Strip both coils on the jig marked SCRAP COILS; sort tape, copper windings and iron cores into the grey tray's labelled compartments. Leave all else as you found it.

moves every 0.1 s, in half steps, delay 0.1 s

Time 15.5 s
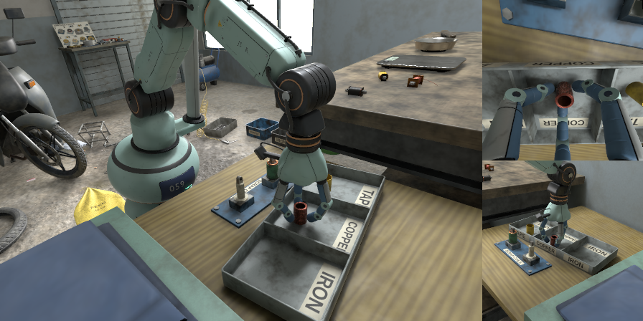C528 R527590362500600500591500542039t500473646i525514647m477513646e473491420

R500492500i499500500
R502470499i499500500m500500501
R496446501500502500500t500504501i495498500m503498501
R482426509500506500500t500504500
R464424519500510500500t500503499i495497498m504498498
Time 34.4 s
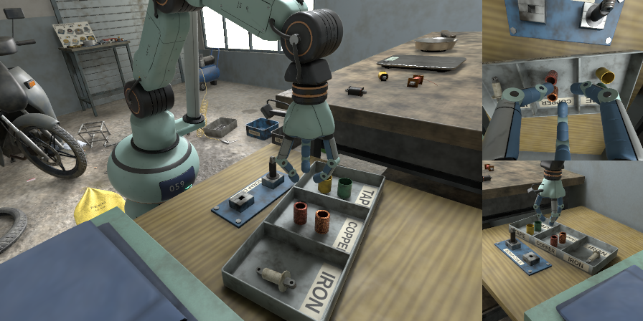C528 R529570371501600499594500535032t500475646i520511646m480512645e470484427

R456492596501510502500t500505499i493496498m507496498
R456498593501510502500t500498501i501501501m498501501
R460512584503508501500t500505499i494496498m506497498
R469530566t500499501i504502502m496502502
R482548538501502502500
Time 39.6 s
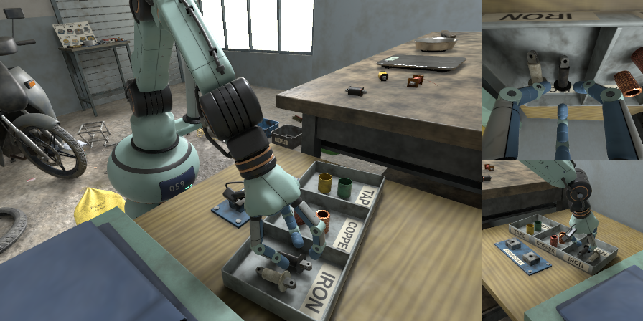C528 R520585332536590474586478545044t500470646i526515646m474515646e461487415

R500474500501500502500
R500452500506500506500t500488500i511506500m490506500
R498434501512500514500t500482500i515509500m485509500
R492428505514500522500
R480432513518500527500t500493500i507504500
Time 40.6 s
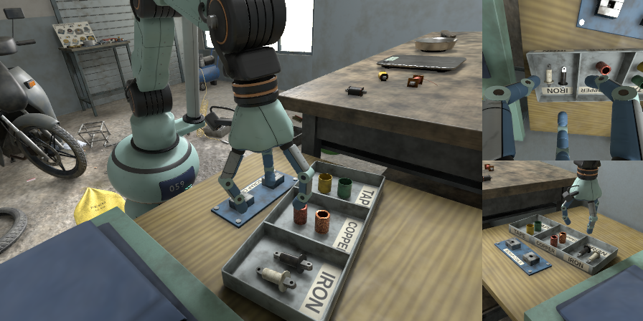C528 R507560340505600496591497542080t500452647i541524647m458524646e461485417

R473486518508498509500
R485492510506500506500
R493498504
hold
hold
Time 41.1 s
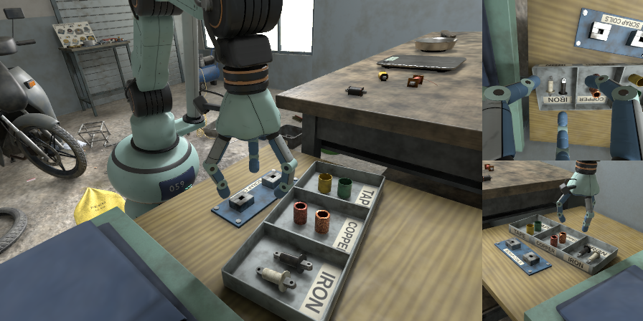C528 R503558343500600500591500542080t500452647i541524647m458524646e460485418

hold
hold
hold
hold
hold
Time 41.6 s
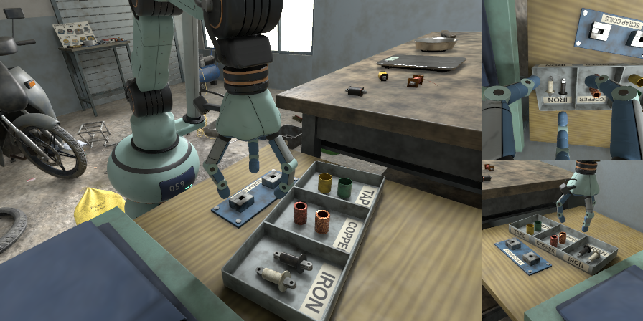C528 R503558343500600500591500543080t500452647i541524647m458524646e460485418

hold
hold
hold
hold
hold
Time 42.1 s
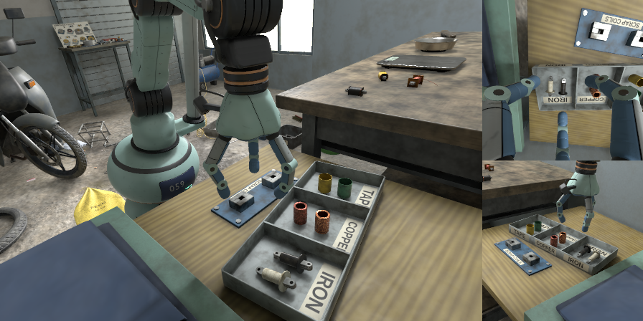C528 R503558343500600500591500543080t500452647i541524647m458524646e460485418

done
